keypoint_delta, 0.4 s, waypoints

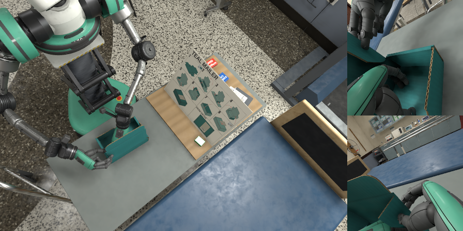R -170 1004 208, 79 45 42, 47 1 -88, 13, tips 14 34 124, 24 61 125, 7 64 123, -10 43 56, -22 42 51. L -141 1124 290, 6 100 -2, 25 1 97, 49, tips 14 -15 124, 24 -79 125, 6 -79 125, -10 -40 65, -22 -40 58. Base. Camera 1141, 11 92 37, 99 -12 0

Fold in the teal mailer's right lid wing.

R479510490483487544526488462t502471498i500518500m500517502r500498505l500498504 L492514505521496492525497500t501499501i499501500m500500500r500500500l500500500 B500500500
